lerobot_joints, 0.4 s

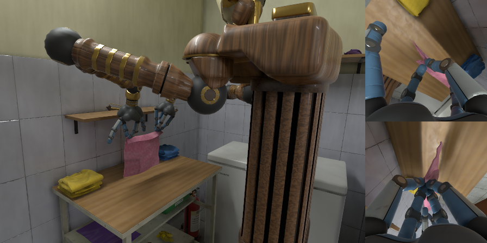R joints 58 88 -87 124 80 -72 -70, 646 -162 313, 30 28 -91, -73 68 -3, 8, tips 0 -18 179, 9 2 181, -3 10 183, -4 -4 181. L joints 40 108 -99 121 83 -64 -96, 650 71 312, 30 -11 -95, 95 0 30, 1, tips 0 9 179, 115 0 177, 0 -12 179, -115 0 177. Torso joints 386. Base. Camera -239 828 592, 56 -81 -17, -82 -58 3
{"right_j1.pos": 58.2, "right_j2.pos": 87.6, "right_j3.pos": -87.0, "right_j4.pos": 124.3, "right_j5.pos": 79.8, "right_j6.pos": -71.8, "right_j7.pos": -69.9, "right_grip.pos": 4, "right_thumb_x.pos": 0.0, "right_thumb_y.pos": -17.7, "right_thumb_z.pos": 178.8, "right_index_x.pos": 9.1, "right_index_y.pos": 2.0, "right_index_z.pos": 181.2, "right_middle_x.pos": -3.0, "right_middle_y.pos": 10.3, "right_middle_z.pos": 183.4, "right_ring_x.pos": -3.9, "right_ring_y.pos": -4.1, "right_ring_z.pos": 181.1, "left_j1.pos": 39.7, "left_j2.pos": 108.0, "left_j3.pos": -99.4, "left_j4.pos": 120.8, "left_j5.pos": 83.2, "left_j6.pos": -64.0, "left_j7.pos": -96.2, "left_grip.pos": 1, "left_thumb_x.pos": 0.0, "left_thumb_y.pos": 8.6, "left_thumb_z.pos": 179.0, "left_index_x.pos": 115.2, "left_index_y.pos": 0.2, "left_index_z.pos": 177.0, "left_middle_x.pos": -0.2, "left_middle_y.pos": -12.3, "left_middle_z.pos": 179.3, "left_ring_x.pos": -115.2, "left_ring_y.pos": 0.1, "left_ring_z.pos": 176.9, "t1.pos": 386.0, "forward.pos": 0.0, "left.pos": 0.0, "turn_left.pos": 0.0}

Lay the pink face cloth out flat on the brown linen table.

{"right_j1.pos": 58.1, "right_j2.pos": 87.6, "right_j3.pos": -87.0, "right_j4.pos": 124.3, "right_j5.pos": 79.8, "right_j6.pos": -71.8, "right_j7.pos": -69.9, "right_grip.pos": 0, "right_thumb_x.pos": 0.0, "right_thumb_y.pos": -9.6, "right_thumb_z.pos": 174.8, "right_index_x.pos": -7.8, "right_index_y.pos": 0.1, "right_index_z.pos": 171.7, "right_middle_x.pos": 0.5, "right_middle_y.pos": -10.2, "right_middle_z.pos": 172.4, "right_ring_x.pos": 11.6, "right_ring_y.pos": -0.2, "right_ring_z.pos": 172.7, "left_j1.pos": 39.7, "left_j2.pos": 108.0, "left_j3.pos": -99.4, "left_j4.pos": 120.8, "left_j5.pos": 83.2, "left_j6.pos": -64.0, "left_j7.pos": -96.2, "left_grip.pos": 0, "left_thumb_x.pos": 0.0, "left_thumb_y.pos": 0.0, "left_thumb_z.pos": 174.4, "left_index_x.pos": 115.3, "left_index_y.pos": 0.2, "left_index_z.pos": 176.8, "left_middle_x.pos": -0.1, "left_middle_y.pos": 0.0, "left_middle_z.pos": 172.4, "left_ring_x.pos": -115.0, "left_ring_y.pos": 0.1, "left_ring_z.pos": 177.0, "t1.pos": 386.0, "forward.pos": 0.0, "left.pos": -0.1, "turn_left.pos": 0.0}
